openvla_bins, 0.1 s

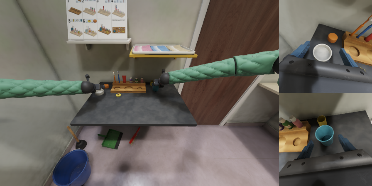R 165 -80 859, -10 9 99, 99 -8 11, 83. L -376 -56 832, -8 -9 99, 100 -5 7, 99. Base. Head 0 34. Camera 514, 0 -82 -57

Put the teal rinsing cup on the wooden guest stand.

128 128 135 128 128 128 192 128 128 128 128 128 128 230 128 128 128 128 128
